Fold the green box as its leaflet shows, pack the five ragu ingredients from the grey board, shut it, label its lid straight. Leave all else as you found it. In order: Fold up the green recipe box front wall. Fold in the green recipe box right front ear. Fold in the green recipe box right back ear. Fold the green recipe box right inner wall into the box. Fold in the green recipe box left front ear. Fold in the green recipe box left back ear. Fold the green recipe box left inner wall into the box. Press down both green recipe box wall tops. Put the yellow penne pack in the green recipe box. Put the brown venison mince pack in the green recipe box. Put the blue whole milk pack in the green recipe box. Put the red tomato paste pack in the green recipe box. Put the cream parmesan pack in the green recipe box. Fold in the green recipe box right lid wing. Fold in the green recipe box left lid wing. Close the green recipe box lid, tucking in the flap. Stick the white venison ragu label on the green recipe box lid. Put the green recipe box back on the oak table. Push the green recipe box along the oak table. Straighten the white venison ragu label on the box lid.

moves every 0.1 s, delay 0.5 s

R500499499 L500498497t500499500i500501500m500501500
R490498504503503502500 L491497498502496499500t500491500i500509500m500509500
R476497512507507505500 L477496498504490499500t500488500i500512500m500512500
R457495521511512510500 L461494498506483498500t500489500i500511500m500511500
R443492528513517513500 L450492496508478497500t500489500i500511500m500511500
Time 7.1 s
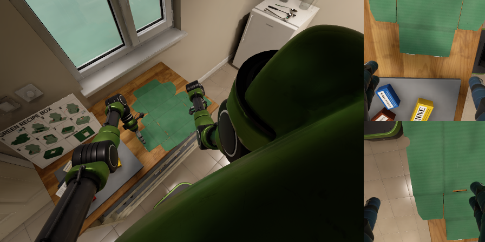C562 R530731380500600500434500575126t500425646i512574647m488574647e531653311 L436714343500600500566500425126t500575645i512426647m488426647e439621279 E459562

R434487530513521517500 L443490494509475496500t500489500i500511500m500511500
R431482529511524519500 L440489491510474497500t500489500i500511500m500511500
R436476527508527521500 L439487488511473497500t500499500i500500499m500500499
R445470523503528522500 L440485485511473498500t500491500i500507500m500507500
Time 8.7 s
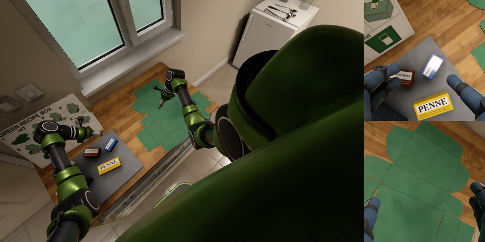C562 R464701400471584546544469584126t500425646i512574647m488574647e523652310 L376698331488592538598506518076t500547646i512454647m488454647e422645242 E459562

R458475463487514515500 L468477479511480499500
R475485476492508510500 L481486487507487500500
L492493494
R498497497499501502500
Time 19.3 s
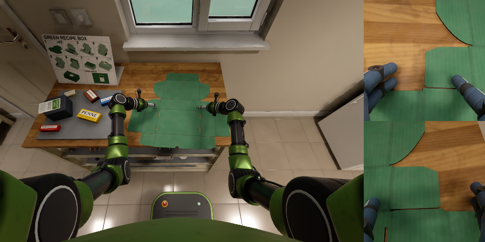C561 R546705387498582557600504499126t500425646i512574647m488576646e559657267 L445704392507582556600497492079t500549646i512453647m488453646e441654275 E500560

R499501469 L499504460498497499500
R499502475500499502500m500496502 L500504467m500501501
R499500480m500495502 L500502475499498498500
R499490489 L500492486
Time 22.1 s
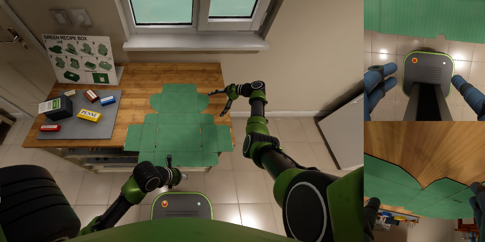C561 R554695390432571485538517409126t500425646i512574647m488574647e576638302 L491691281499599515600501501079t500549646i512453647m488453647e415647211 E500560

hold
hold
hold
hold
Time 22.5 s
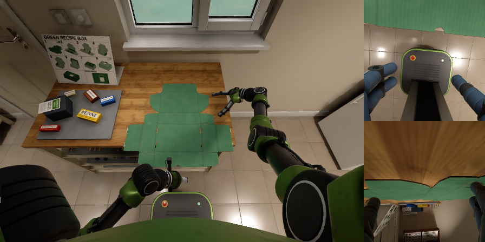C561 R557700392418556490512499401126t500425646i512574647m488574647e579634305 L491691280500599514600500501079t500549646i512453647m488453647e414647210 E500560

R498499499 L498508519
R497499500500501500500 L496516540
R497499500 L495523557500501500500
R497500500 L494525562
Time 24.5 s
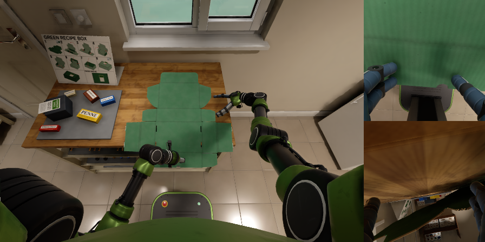C561 R557702393414550494501491400126t500425646i512574647m488574647e579634305 L489713307500599514600500500079t500549646i512453646m488453647e437656220 E500560

R450499500500493500500
R445499500500492499500 Li500501501
R446499500500493499500
R450500500500494500500 L499500499
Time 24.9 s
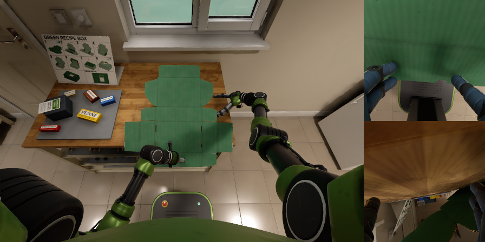C561 R555702393414550494502491400126t500425646i512574647m488574647e578635305 L489716308500599514600500500080t500549646i512452646m488453647e437656221 E500560

R453501499500495500500
R458501499 L500500499i500501500
R470500499501498500500 L503496498
L506492497
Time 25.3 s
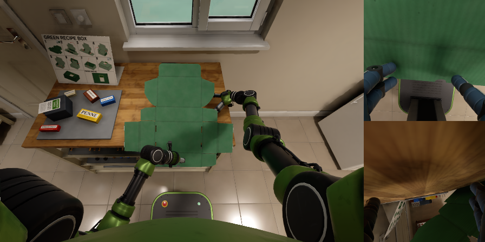C561 R539702393415550487510491401126t500425646i512574647m488574647e572635307 L489717308500599514600500500080t500549646i512452647m488453647e437656221 E500560

R494499499 L509488497501500500500
L512486497502500500500i500502500
L513484498504501500500
L514483500505501500500
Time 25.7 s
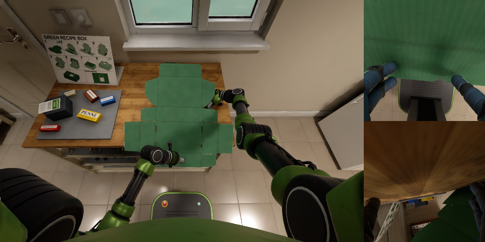C561 R526702393415550483514490401126t500425646i512574647m488574647e566635308 L489716308500599514600500500080t500549646i512452647m488453647e437656221 E500560

L513481505508501499500i500500499
L512480512511500499500
L509479523515500500500i500499500
L508478532519501500500
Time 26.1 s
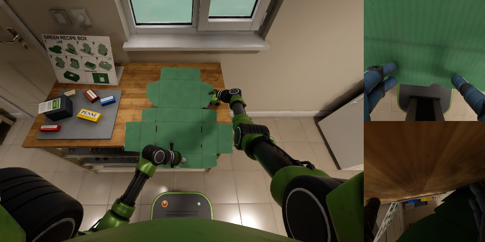C561 R524703393415550483515491401126t500425646i512574647m488574647e565635308 L493712307499599516600501500079t500549646i512453647m488453647e436656221 E500560

L506478540522501501500
L506478544523502500500
L505482544524501501500
L504489541524501500500
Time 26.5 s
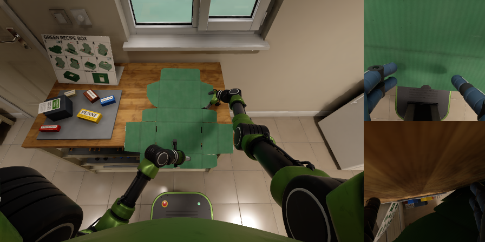C561 R524702393415550483515491401126t500425646i512574647m488574647e565635308 L496706311500597526600500500079t500549646i512453646m488453647e434656222 E500560

L503503532524501501500
L501515523522502501500
L500519513518501501500
L499516506514501501500
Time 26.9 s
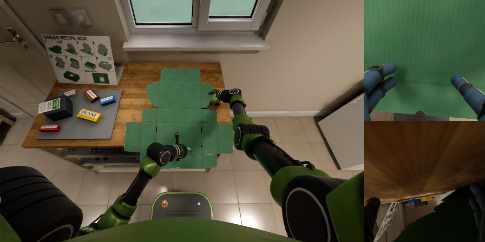C561 R524703393415550483514491401126t500425646i512574647m488574647e565635307 L498699325500588548600501498079t500549646i512452647m488453647e436657225 E500560

L499512502510501500500
L500513500508501500500
L499517500506501499500
R499499500500499500500m500501499 L500519499504501499500
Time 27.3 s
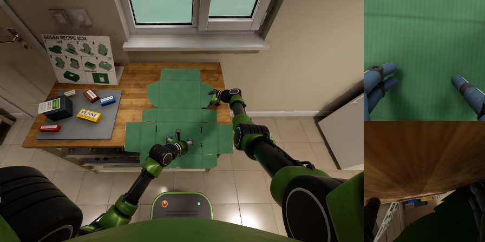C561 R524703393415550483514491401126t500425646i512574647m488574647e565635307 L499702335499574568600503498079t500549646i512452647m488452647e435656225 E500560

R497494497504497501500 L499519498
R495487494508494501500m500503498 Lm500500503
R495483490511493502500
R494480487513492502500m500505498 Lm500500504
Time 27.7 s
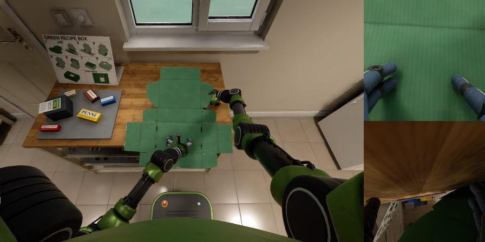C560 R524703393415550483515491401126t500425646i512574647m488572648e565634309 L499703336498565576600505499079t500549646i512452647m488452645e433656225 E500560

R495481484513493502500
R495481482513493502500m500507497
R495483480513494502500 Lm500499504
R495485479513494501500m500509497
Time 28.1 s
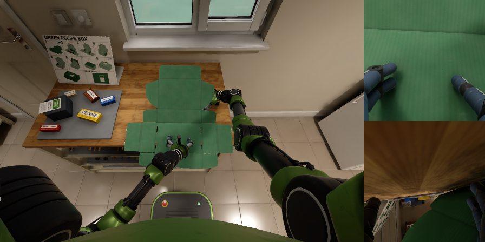C560 R523700392415550482520499402126t500425646i512574647m488571648e565637306 L499704336497563578600506499079t500549646i512452647m488452645e432656224 E500560

R495488478513494501500m500511496
R495490478512494500500m500512495 Lm500498503
R495493478511495500500m500512495
R495495478511495499500 Lm500498502
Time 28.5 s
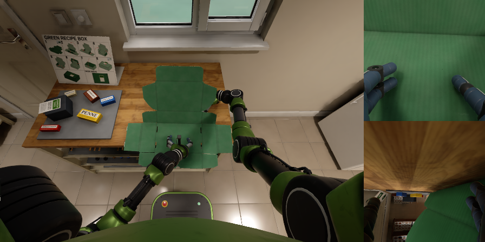C560 R522694387416551484527515405126t500425646i512574647m488569648e564644297 L499704336496563578600507499080t500549646i512452647m488453646e432656225 E500560

R495498478511495499500m500513494
R496500479510494498500
R496502480509495499500m500513494 Lm500497502
R497504482508495499500
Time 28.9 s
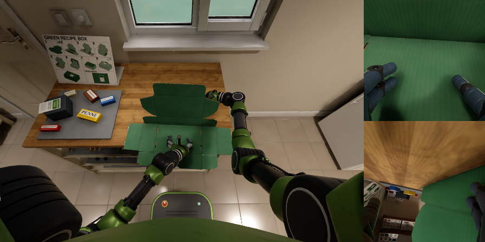C560 R521690380416553487533529410126t500425646i512574647m488570648e563649288 L499705336496563578600507499080t500549646i512452647m488453647e432656225 E500560

R497507483506496499500 Lm500497501
R498509485505497499500
R499510487
R499511489
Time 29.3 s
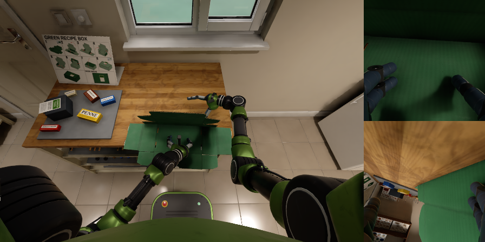C560 R519689374418556489538539416126t500425646i512574647m488573646e562652281 L499705336497563578600507499080t500549646i512452647m488453647e432656225 E500560

Rm500509496
R498509496499500500500
R498504504497501501500i500505498 Lm500498501
R499501511495503501500i500506498
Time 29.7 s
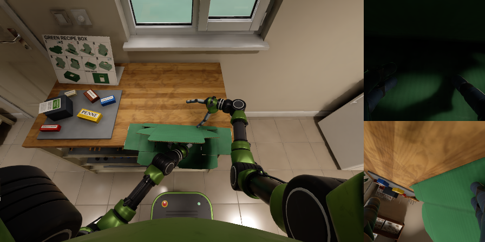C560 R519690369419557490541544420126t500425646i512573647m488575646e561654277 L499705336497563578600507498080t500549646i512452647m488452647e432656225 E500560

R499499511i500507498m500512495
Ri500505498m500511495
Ri500501500m500508496
Ri500498501
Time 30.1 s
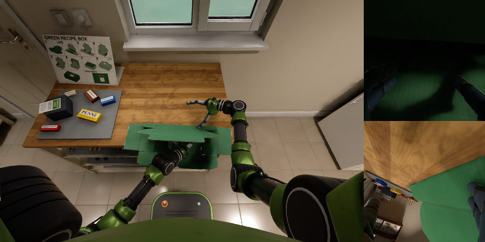C560 R519691369419558489542543420126t500425646i512570648m488572647e561654277 L499705336497562578600507498080t500549646i512452647m488452647e432656225 E500560

Rm500504498
Rm500503498
R500501506497501501500i500499500m500502499
R502499516492503501500m500501499
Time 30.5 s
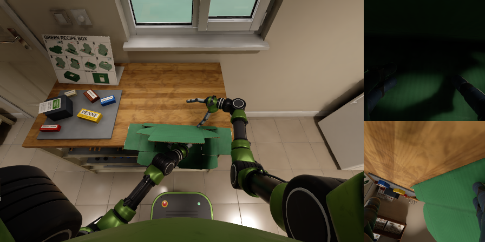C560 R519690371418556489539541418126t500425646i512575647m488579644e562653279 L499705336497563578600507498080t500549646i512452647m488452646e432656225 E500560

R504500526487506502500m500499500
R505502532484507502500
R505507532482508501500m500498501
R504510530482508500500m500498501 Lm500499502
R503512525483508499500m500498501
R503513522485507499500m500498501
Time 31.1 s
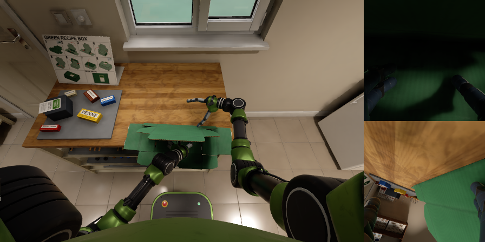C560 R520690375417555487537536414126t500425646i512574647m488579644e562652283 L499705336497563578600507498080t500549646i512452647m488452646e432656225 E500560

R503514518487506498500
R504514516488506497500m500499501
R510514514489507497500
R520512512490509497500
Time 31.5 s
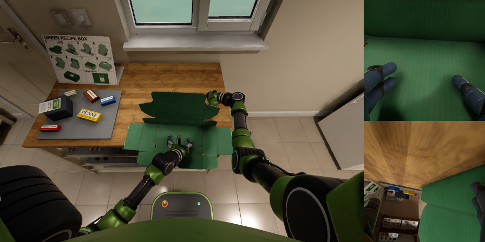C560 R521692384415551484530520407126t500425646i512574647m488576645e564646295 L499705336497563578600507498080t500549646i512452647m488452646e432656225 E500560

R533509509492511498500
R546506506494512498500
R554501504496511499500
R558496502497507499500
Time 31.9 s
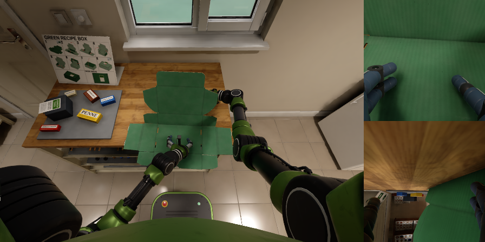C560 R523697389415550482524505403126t500425646i512574647m488575646e564640303 L499705336497563578600507498080t500549646i512452647m488452646e432656225 E500560

R558492501
R558490501499500500500
R547490500
R530493500
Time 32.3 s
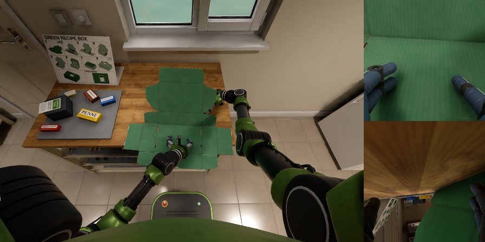C560 R533699392414550488512496401126t500425646i512574647m488574647e569639303 L499705336497563578600507498080t500549646i512452647m488452646e432656225 E500560

hold
R503499500500499499500
hold
R499500500
